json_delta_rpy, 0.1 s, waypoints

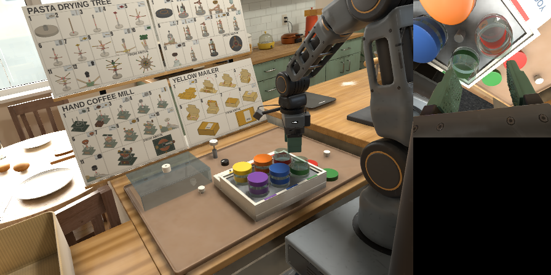R 401 -33 139, 0 1 -100, 82 -57 -1, 64. Base. Camera -220 528 552, 83 -38 -41, -46 -88 -13

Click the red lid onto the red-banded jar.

{"arm": {"position": {"x": 7.0, "y": -28.3, "z": -5.2}, "rotation": {"roll": -0.5, "pitch": -0.1, "yaw": 1.8}}, "base": {"forward": 0.2, "left": 0.0, "turn_left": 0.0}}
